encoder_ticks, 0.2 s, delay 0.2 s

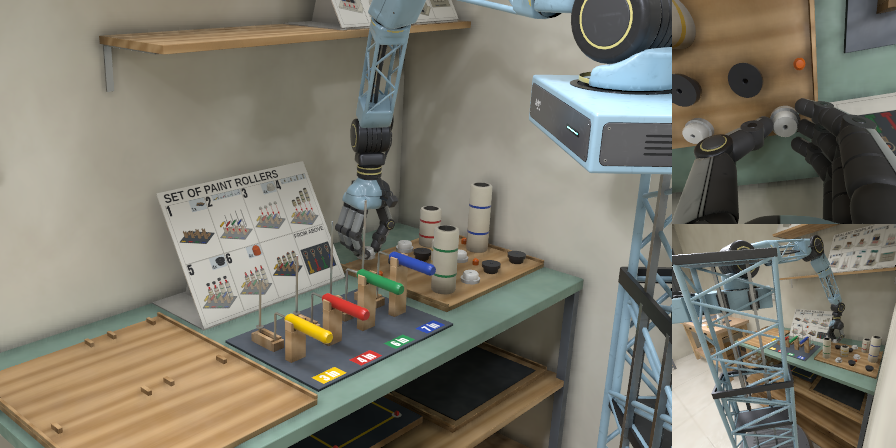R joints 53 77 -11 79 24 26 -110, 420 -635 65, 0 0 -100, 84 54 0, 31, tips 0 -26 175, 30 22 177, 0 28 178, -30 22 177. Torso joints 886. Base. Camera 507 1262 750, 0 -95 -32, -100 0 1
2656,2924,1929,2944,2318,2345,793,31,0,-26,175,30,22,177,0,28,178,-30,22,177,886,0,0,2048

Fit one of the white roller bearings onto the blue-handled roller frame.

2612,2810,1917,3087,2350,2326,819,16,0,-23,174,30,23,177,0,22,177,-30,23,177,887,0,0,2048
